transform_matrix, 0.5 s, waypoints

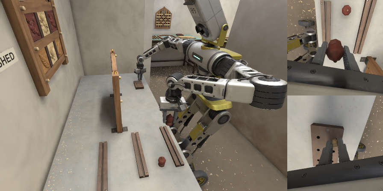R 345 -550 53, 0 0 -100, -94 -35 0, 14. L 356 270 222, 0 0 -100, 99 -17 0, 37. Base. Camera 602 776 695, -19 -83 -53, -98 20 3
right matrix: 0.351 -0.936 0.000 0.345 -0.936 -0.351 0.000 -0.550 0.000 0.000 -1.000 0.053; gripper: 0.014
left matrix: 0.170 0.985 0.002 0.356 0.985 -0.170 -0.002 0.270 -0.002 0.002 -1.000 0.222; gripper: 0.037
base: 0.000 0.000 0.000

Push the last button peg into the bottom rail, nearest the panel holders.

right matrix: 0.391 -0.919 0.047 0.357 -0.916 -0.393 -0.076 -0.516 0.088 -0.014 -0.996 0.081; gripper: 0.000
left matrix: 0.170 0.985 0.002 0.356 0.985 -0.170 -0.002 0.270 -0.002 0.003 -1.000 0.222; gripper: 0.027
